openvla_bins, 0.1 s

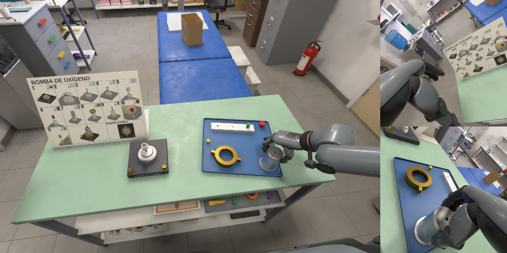R 319 104 683, 0 63 77, -63 -60 49, 51, tips 16 12 124, 27 79 125, 6 79 124, -13 40 60. L -460 11 281, 0 64 77, 43 69 -58, 96, tips 17 13 122, 29 -106 123, 6 -107 125, -18 -107 121. Base. Head -8 50. Camera 679, 0 -64 -77

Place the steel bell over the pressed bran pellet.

122 122 122 128 128 128 95 128 128 128 128 128 128 128 128 128 128 129 127 128 128 128 128 128 128 255 128 128 128 128 128 128 128 128 128 128 128 128 128 128 128 128 128
